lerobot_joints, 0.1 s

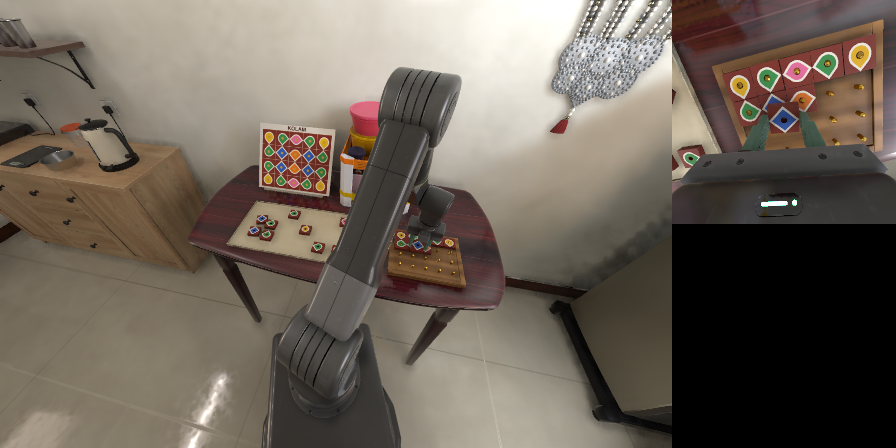R joints 39 48 90 5 34 -15, 430 -369 66, 14 -5 -99, -46 -89 -2, 43. Torso joints 470. Base. Camera -88 -12 733, 70 -8 -71, -11 -99 0
{"j1.pos": 38.8, "j2.pos": 48.4, "j3.pos": 89.8, "j4.pos": 4.8, "j5.pos": 33.8, "j6.pos": -15.3, "grip.pos": 40, "t1.pos": 470.0, "forward.pos": 0.0, "left.pos": 0.0, "turn_left.pos": 0.0}

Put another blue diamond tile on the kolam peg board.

{"j1.pos": 39.6, "j2.pos": 47.2, "j3.pos": 88.2, "j4.pos": 4.7, "j5.pos": 37.5, "j6.pos": -16.8, "grip.pos": 31, "t1.pos": 470.0, "forward.pos": -0.2, "left.pos": -0.1, "turn_left.pos": 0.0}
